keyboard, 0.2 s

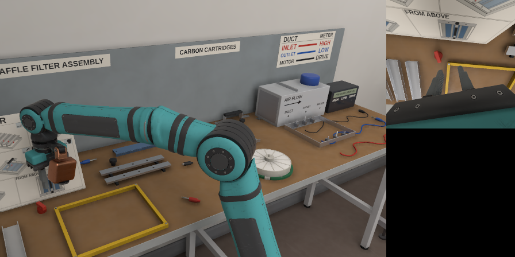R -418 637 899, 1 100 0, 64 -1 77, 34. Base. Camera 743, 2 44 90, 100 -4 0

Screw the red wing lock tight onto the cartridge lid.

> a20 f24 s8 q2
